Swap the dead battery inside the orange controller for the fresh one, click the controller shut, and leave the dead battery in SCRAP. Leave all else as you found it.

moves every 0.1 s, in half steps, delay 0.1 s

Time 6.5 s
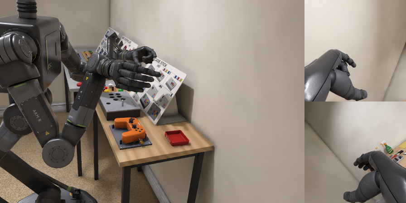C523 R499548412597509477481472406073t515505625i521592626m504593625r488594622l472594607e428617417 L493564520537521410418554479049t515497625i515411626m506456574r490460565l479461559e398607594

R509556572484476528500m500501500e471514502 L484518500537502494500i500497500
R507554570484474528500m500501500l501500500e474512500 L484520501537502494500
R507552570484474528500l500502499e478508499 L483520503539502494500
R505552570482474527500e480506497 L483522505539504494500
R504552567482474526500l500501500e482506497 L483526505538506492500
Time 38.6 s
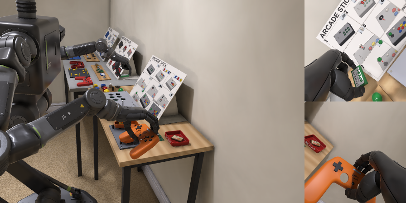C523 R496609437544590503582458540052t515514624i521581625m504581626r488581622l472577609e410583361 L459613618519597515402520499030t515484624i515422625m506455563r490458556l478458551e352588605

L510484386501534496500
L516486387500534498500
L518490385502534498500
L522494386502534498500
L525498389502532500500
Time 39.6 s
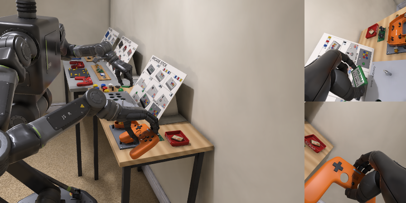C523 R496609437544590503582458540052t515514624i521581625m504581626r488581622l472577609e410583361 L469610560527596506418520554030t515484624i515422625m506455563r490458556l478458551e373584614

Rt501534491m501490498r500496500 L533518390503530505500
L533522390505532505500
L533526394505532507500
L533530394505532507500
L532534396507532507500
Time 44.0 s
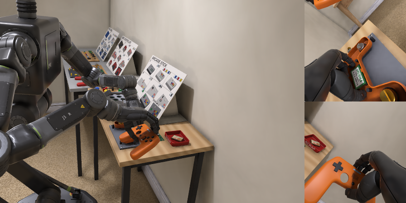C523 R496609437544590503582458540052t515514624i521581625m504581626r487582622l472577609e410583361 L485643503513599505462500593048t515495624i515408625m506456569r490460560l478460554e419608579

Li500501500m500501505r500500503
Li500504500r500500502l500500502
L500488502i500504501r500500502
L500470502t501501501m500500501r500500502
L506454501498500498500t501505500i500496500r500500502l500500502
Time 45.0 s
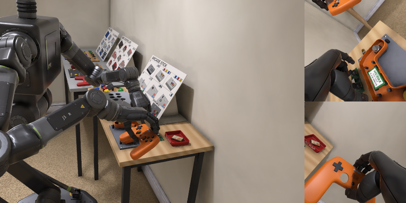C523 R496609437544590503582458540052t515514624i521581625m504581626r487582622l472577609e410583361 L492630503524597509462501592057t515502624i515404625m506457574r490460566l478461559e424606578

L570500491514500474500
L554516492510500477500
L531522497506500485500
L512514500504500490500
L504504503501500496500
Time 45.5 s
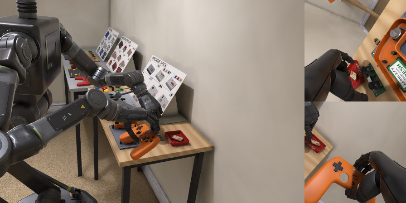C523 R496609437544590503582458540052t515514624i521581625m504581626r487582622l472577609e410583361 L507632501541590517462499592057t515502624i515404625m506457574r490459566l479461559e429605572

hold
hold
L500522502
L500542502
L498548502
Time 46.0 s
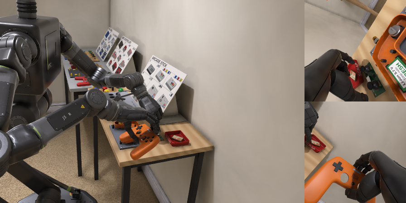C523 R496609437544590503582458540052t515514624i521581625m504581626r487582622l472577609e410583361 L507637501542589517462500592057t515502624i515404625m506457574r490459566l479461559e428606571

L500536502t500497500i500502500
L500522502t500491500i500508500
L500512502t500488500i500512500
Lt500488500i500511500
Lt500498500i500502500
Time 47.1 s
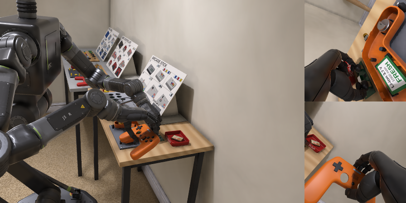C523 R496609437544590503582458540052t515514624i521581625m504581626r487582622l472577609e410583361 L507642501542589517462500592041t515491625i515414626m506457570r490460561l479460555e426608571

L502456502m500500497r500500497l500500498
L499446504m500500497l500500498
L500458502m500500497r500499497l500500498
Lm500500497l500499498
Ri501480497m499490498 Lm500499498
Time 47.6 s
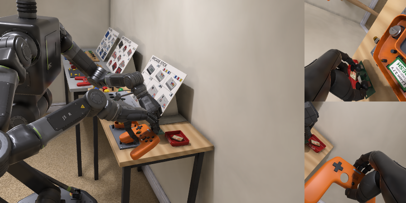C523 R496609437544590503582458540052t515514624i521581625m504581626r487582622l472577609e410583361 L507633501542589517462500592041t515491624i515414626m506457565r490459558l479460552e429605572

Lm500499498r499499499l500499499
Ll500499499
Lm500499499r499499499
Lr500499499
hold
hold
Lr500499500
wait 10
L485476504
L469456507t501489500
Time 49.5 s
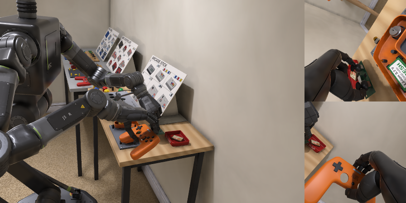C523 R496609437544590503582458540052t515514624i522581625m504581626r487582622l472577609e410583361 L507633501542589517462500592042t515491624i515414626m506455563r490457556l478458551e429605572

L444452508498500498500
L422462506498502498500
L410482504500502498500
L413502501503502496500
L427520499
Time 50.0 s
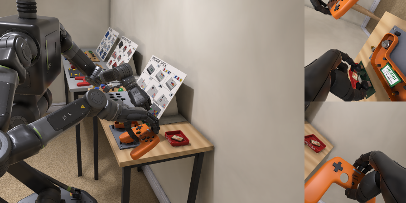C523 R496609437544590503582458540052t515514624i522581625m504581626r487582622l472577609e410583361 L492624502544588516463501593042t515491624i515414626m506455563r490457556l478458551e423606578

L449530502501500496500
Rt502533492i499480497m501490498 L473532502
L492530501
L500518502
L502508502
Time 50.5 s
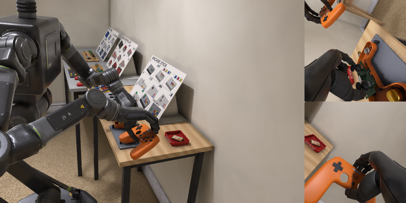C523 R496609437544590503582458540052t515514624i522581625m504581626r487582622l472577609e410583361 L481631502546587517463501593042t515491624i515414626m506455563r490457556l478458551e414610580

hold
Rt502534491m500490498
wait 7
Lt500488499
hold
L500502502
L500504502502502498500
L500508502
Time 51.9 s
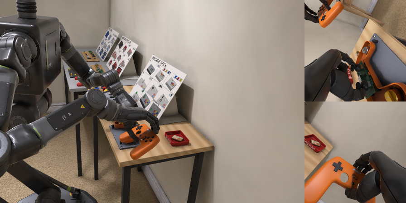C523 R496609437544590503582458540052t515514624i522581626m504581626r487582622l472577609e410583361 L481632502546587517463501593041t515491624i515414626m506455563r490457556l478458551e413610580

L500510502t500489500
L500512502
L500512500
L500510500
hold
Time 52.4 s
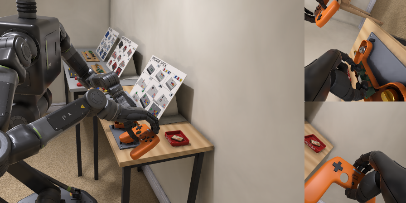C523 R496609437544590503582458540052t515514624i522581626m504581626r487582622l472577609e410583361 L481635502547587518464500593042t515491625i515414626m506455563r490457556l478458551e412611580

Lt501488499
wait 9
Lt501492500i501508500
Lt500498500i500502500
Lt500501500i500499500
Lt500501500i500499500
L500500502t500502500i500498500
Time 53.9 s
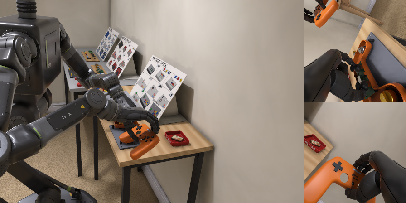C523 R496609437544590503582458540052t515514624i522581626m504581626r487582622l472577609e410583361 L481635502547587518464501593044t514493624i515412625m506455563r490457556l478458551e412611580

Lt500502500i500498500
Lt500507500i500494500m500501502r500501502l500501501
Lt500509500i500492500m500501506r500503503l500502504
Lt501507500i501495500m500502507r500503505l501503504
Lm500501507r500501506l501501505
Lm500500505
Lm500500504r500499503l500501502
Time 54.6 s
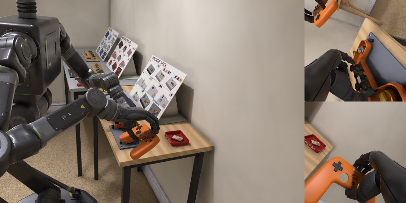C523 R496609437544590503582458540052t515514624i522581626m504581626r487582622l472577609e410583361 L481636502547587518464500593057t515502624i515404625m506457571r490460562l479461556e412611580

Lr500500502l500500502
Lm500500501r500500502l500500502
hold
hold
R497500522502500502500 L500486502
R492506551501498504500i499480496r501495499 L500468502
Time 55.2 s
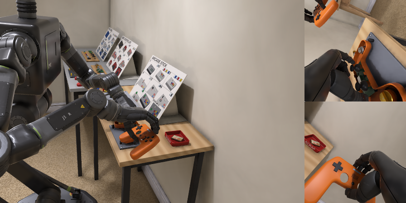C523 R496609437544590503582458540052t515514624i522581626m504581626r487582622l472577609e410583361 L481635502547587518464500593057t515502624i516404625m506457574r490459565l478461559e412611580

R487510581501498508500 L497450522498502500500t500506500i500494500
R484514601502500512500 L488440553496506499500t500510498i500490498
R483516611503500517500 L481438584494508499500t500508498
R482516613501500518500 L474446599494508499500t500504499
R485518611501500520500e565552605 L472452605492508501500
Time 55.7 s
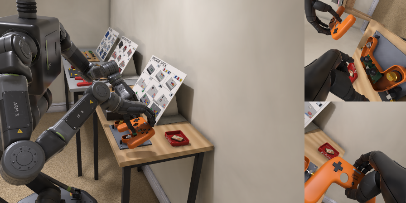C523 R491613462533594506586467539052t515514624i521581625m504581626r488581622l472577609e423603382 L478621516548587513468504595069t515512623i516398625m506457574r490459565l478461559e409601595

R485518609501500522500 L471456607492508501500
R487520607498500524500 L471460607492506501500
R487522607496502526500 L469466607494504499500
R487528607496502528500 L470476603496504499500
R486532603494502527500 L472488591496504499500
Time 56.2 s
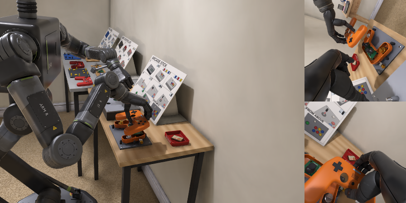C523 R488619487515599504591485539052t515514624i521581625m504581626r488581622l472577609e435610405 L470613540549587505473509596069t515512623i516399625m506457574r490459566l478461559e393579616

R489538583495500521500 L482496562
R493544560496500516500 L493500529
R497548532
R500542512e491506505
R500528500e493502493
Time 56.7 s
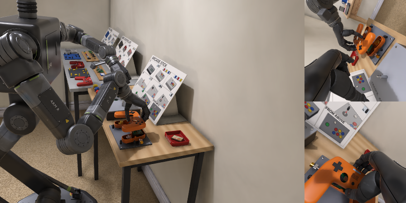C523 R485630503500600499592500538052t515514624i521581625m504581626r488581622l472577609e438612425 L467612551549587503474511596069t515512623i516399625m506457574r490459566l478461559e383559623

hold
hold
hold
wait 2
R501498496 L501498494
R501498494
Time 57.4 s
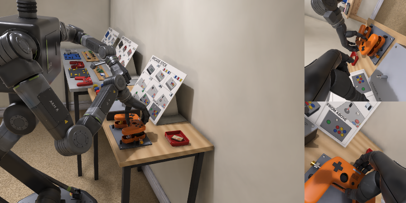C523 R485632503501600500592499538052t515514624i521581625m504581626r488581622l472577609e437613424 L467612551549587503474511596069t515512623i516399625m506457574r490459566l478461559e383559623

hold
hold
hold
R500506500500500502500
R500514500
R500518498498500500500
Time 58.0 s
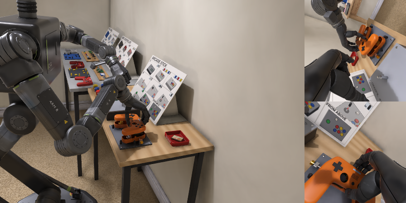C523 R485633503500600500592500538052t515514624i521581625m504581626r488581622l472577609e437613424 L467612550549587503474511596069t515512623i516399625m506457574r490459566l478461559e383559623

R500518498
R500518498
R500514498
R500508498
hold
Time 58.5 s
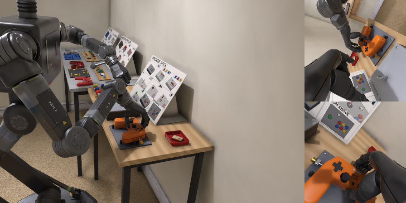C523 R485637503501600499592500538052t515514624i521581625m504581626r488581622l472577609e436614423 L467612550549587503474511596069t515512623i516399625m506457574r490459566l478461559e383559623

hold
R500512498
R500520498
R498528498
R498536498t502537490i499480497r500496500
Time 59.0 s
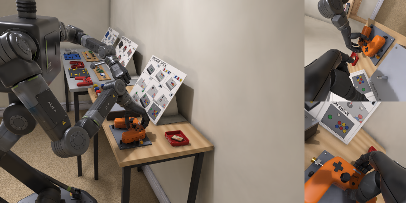C523 R485638503501600499592499538052t515513624i521580625m504581625r488581621l472577609e436614423 L467612550549587503474511596069t515512623i516399625m506457574r490459566l478461559e383559623

R499536496t503539489i500478496m500489498r500495500 L502500498
R499530496t504541488
R501518496t504543487i500477496m501488498r500494499
R501506496
R499498496
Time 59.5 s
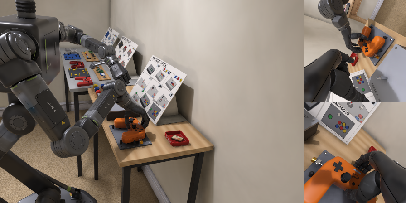C523 R485638503501600499592499538052t515514624i521580625m504580625r488581622l472577609e435614423 L467612550549587503474511596069t515512623i516399625m506457574r490459566l478461559e383559623

R499492496t504541488m500489498
R498492498t503539489i500478496r500495500
R500492498t503537490i499478496
Rt502535491i499479497m500489498
Rt502533492i499480497m500490498r500495499
Ri500481497
R500494498t502532493
R500496498
R500498498t500517498i500490499m500495499r500498500
Rt500500499i499500500m500500501r500501500
Rt500499500i500501500m500501500l500501500
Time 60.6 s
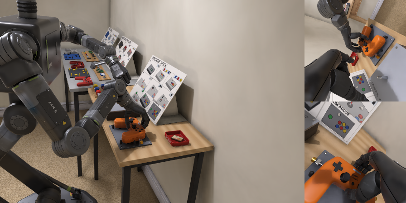C523 R485638503501600499592500539053t515513625i521581626m504581626r487581622l472577609e435614423 L467612550549587503474511596069t515512623i516399625m506457574r490459566l478461559e383559623

Rt500499500i500502500m500502500r500502500l500502500
Rt500499500i500502500m500502499r500502500l500503500
Rt500498500i500503500m500503500r500503500l500504500
Rt500491500i500508500m500508500r500508500l500511500
Rt500488500i500512500m500512500r500513500l501512499
Rt500491500i500509500m500509500r500509500l501508498
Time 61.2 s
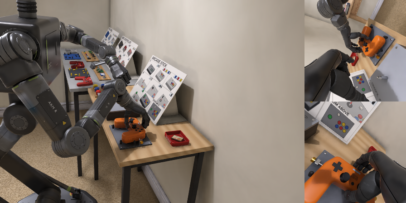C523 R485637503501600499592500538064t515508624i521587626m504587626r487586622l472584610e436614423 L467612550549587503474511596069t515512623i516399625m506457574r490459566l478461559e383559623

Rt500497500i500503500m500503500r500503500l500505498
R500484498t500497500i500501500m500501500r500502500l499506498
R500458498t500498500
R497432491503500496500t500494500i500506500m500506500r500506500l499508496
R493416481507500493500t500490499i500507500m500511500r500509500l500509495e518486487
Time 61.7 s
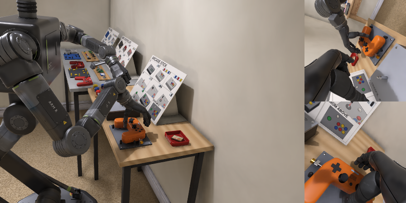C523 R485634503501600499592500538083t515498624i521595626m504595626r487596622l472596607e437613424 L467612550549587503474511596069t515512623i516399625m506457574r490459566l478461559e383559623

R487416464512500486500i500508498r500508500e508490463
R483428451518500478500r500505499l500503499 L501498496
R481444440520500475500
R481452438520500473500l500501500
R481458440520500473500
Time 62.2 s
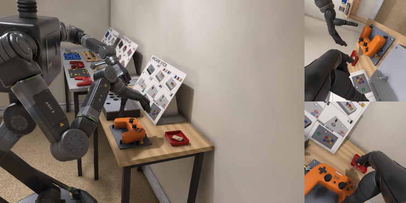C523 R482614493517598512591479537096t515488623i521601626m504606626r487606621l472604603e433612409 L467612550549587503474511596069t515512623i516399625m506457574r490459566l478461559e383559623

R480462444520500475500
R484470457515500480500
hold
hold
R502500500
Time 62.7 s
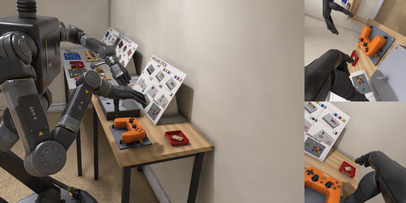C523 R479607484533591524586460533096t515488623i521601626m504606626r487606621l472604603e425612397 L467612550549587503474511596069t515512623i516399625m506457574r490459566l478461559e383559623

hold
hold
hold
hold
hold
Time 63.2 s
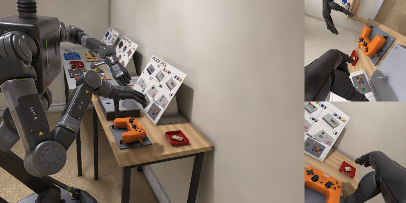C523 R479607484533591524586461533096t515488623i521601626m504606626r487606621l472604603e425612397 L467612550549587503474511596069t515512623i516399625m506457574r490459566l478461559e383559623

hold
hold
hold
hold
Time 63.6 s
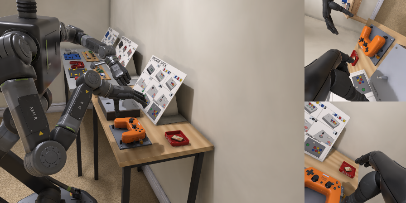C523 R479607484533591524586461533096t515488623i521601626m504606626r487606621l472604603e425612397 L467612550549587503474511596069t515512623i516399625m506457574r490459566l478461559e383559623

hold
hold
hold
hold
hold
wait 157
done
